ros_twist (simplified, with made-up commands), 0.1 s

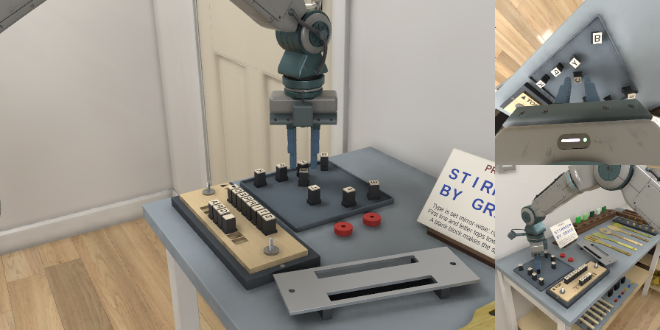R 672 114 51, -1 0 -100, 90 -44 -1, 24. Base. Camera 283 -721 440, 30 87 -39, 94 -34 -5

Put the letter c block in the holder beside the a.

twist: {linear: {x: 0.006, y: 0.001, z: -0.062}, angular: {x: 0.00, y: 0.00, z: 0.00}}
gripper: {position: 0.024}
cmd_vel: {linear: {x: 0.000, y: 0.000}, angular: {z: 0.00}}
